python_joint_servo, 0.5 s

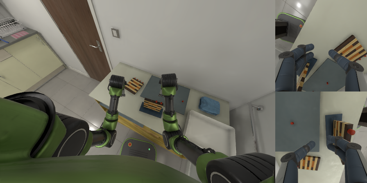R joints -20 14 120 -18 -99 -160, 525 -92 218, -2 0 -100, -99 14 2, 28, tips 0 -23 146, 12 22 147, -12 22 146. L joints -3 2 130 -11 -94 -167, 481 221 190, 0 0 -100, 97 26 0, 35, tips 0 27 145, 12 -25 146, -12 -25 147. Torso joints 712. Base. Camera 103 16 835, 53 11 -84, 21 -98 0
right.servo_j([-0.351, 0.252, 2.095, -0.306, -1.721, -2.798])
right.gripper.move(0.028)
right.move_thumb(0.000, -0.023, 0.146)
right.move_index(0.012, 0.022, 0.147)
right.move_middle(-0.012, 0.022, 0.146)
left.servo_j([-0.054, 0.037, 2.276, -0.199, -1.634, -2.907])
left.gripper.move(0.035)
left.move_thumb(0.000, 0.027, 0.145)
left.move_index(0.012, -0.025, 0.146)
left.move_middle(-0.012, -0.025, 0.147)
torso.move(0.712)
base.move(0.000, 0.000, 0.000)

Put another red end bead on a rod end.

right.servo_j([-0.204, 0.322, 1.655, -0.216, -1.315, -2.826])
right.move_thumb(0.000, -0.024, 0.145)
right.move_index(0.012, 0.022, 0.146)
right.move_middle(-0.012, 0.023, 0.146)
left.move_index(0.012, -0.026, 0.146)
left.move_middle(-0.012, -0.026, 0.146)
base.move(0.000, 0.000, -0.001)
